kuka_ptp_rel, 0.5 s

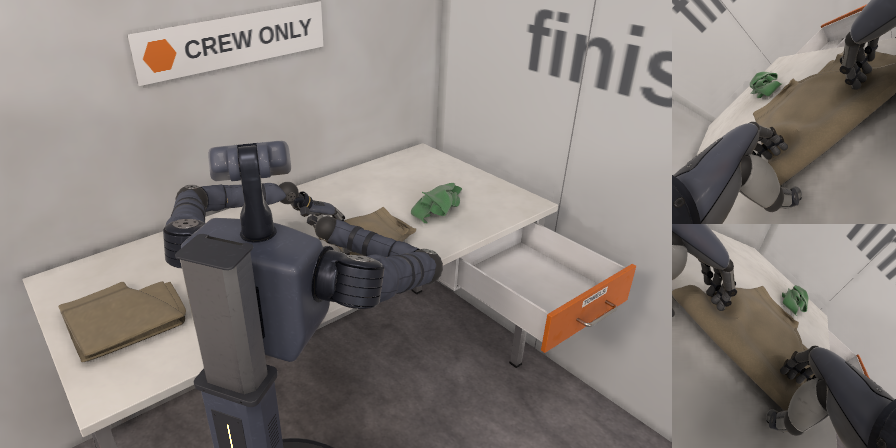R joints 64 16 -82 102 21 -106 99, 543 -31 820, 14 -6 -99, 90 -41 15, 56, tips 15 12 124, 21 83 126, 4 83 125, -13 83 121, -27 86 109. L joints 79 38 -93 79 86 -33 -5, 658 118 820, 11 -11 -99, -70 70 -16, 56, tips 14 -11 124, 21 -83 125, 4 -83 125, -13 -83 121, -27 -86 109. Torso joints 610. Base. Camera -883 -626 1877, 78 36 -51, 40 -92 -4

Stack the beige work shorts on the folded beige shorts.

R: PTP_REL {A1 -0.01, A2 0.05, A3 -0.01, A4 0.50, A5 -0.08, A6 -0.39, A7 0.18}
R: GRIP(32.0)
R: SET_thumb({thumb_x 0.7, thumb_y 14.3, thumb_z -1.7})
R: SET_index({index_x 0.0, index_y -6.5, index_z -0.5})
R: SET_middle({middle_x 0.0, middle_y -6.6, middle_z -1.2})
R: SET_ring({ring_x 0.0, ring_y -5.8, ring_z 0.0})
R: SET_little({little_x 0.0, little_y -5.8, little_z 0.0})
L: PTP_REL {A1 0.16, A2 0.35, A3 -0.04, A4 0.66, A5 -0.43, A6 0.00, A7 0.54}
L: GRIP(31.2)
L: SET_thumb({thumb_x -0.2, thumb_y -12.9, thumb_z -2.0})
L: SET_index({index_x -0.1, index_y 8.4, index_z -0.3})
L: SET_middle({middle_x 0.0, middle_y 5.5, middle_z -0.6})
L: SET_ring({ring_x 0.0, ring_y 5.6, ring_z 0.0})
L: SET_little({little_x -0.1, little_y 5.4, little_z 0.0})
